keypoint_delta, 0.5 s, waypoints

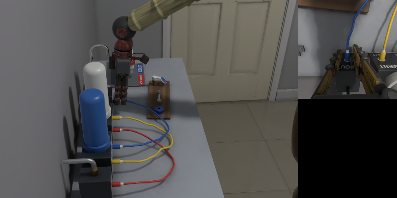R -114 798 1192, -10 99 -1, 10 0 -99, 30. Camera 1717, 0 56 83, 100 1 0

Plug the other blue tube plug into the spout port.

R557424505496499530502499470
